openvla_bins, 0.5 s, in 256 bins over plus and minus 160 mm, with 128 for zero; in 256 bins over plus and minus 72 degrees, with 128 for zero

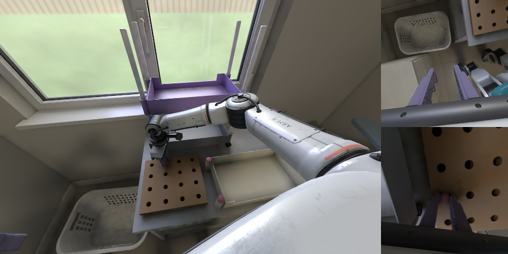R -130 178 653, 0 71 70, -11 70 -71, 24. L -355 217 234, -1 66 75, 100 -6 6, 44. Base. Head -25 44. Camera 1371, 0 -72 -69

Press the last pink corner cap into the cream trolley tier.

141 112 105 127 128 128 1 128 128 128 128 128 128 88 128 128 128 128 128
